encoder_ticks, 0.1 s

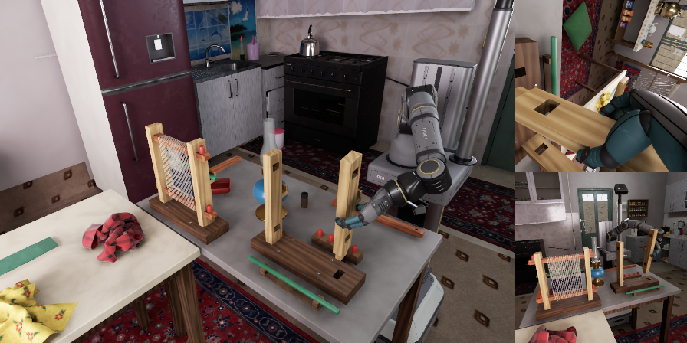R joints -16 52 14 59 -76 71 27, 634 65 1024, -6 -85 -52, 99 2 -15, 44, tips 14 10 104, 17 66 105, 3 66 105. Torso joints 569. Base. Camera 1288 391 1532, -64 -61 -47, -67 74 -4
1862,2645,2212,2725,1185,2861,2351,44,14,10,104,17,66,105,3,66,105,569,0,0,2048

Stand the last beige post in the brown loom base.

1866,2650,2212,2763,1125,2825,2505,29,15,40,96,17,45,100,4,55,102,570,0,0,2048
